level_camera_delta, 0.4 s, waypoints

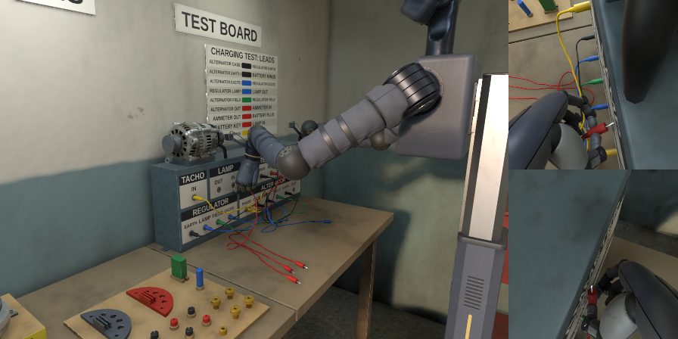R 149 325 1505, -67 73 -16, 45 57 69, 1, tips 19 35 106, 18 57 108, 7 45 62, -10 44 55, -22 42 50. L -46 338 1212, -6 80 60, 30 -56 77, 1, tips 21 -34 106, 23 -56 107, 7 -45 63, -10 -43 55, -22 -42 50. Base. Camera 496, 0 21 98, 100 0 0

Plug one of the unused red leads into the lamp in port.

R500500500500499500499t501511495i503488492m500500501r500500500l501500500 L494493496504505506499t503484491i500516489m500500500r500500500l500500500
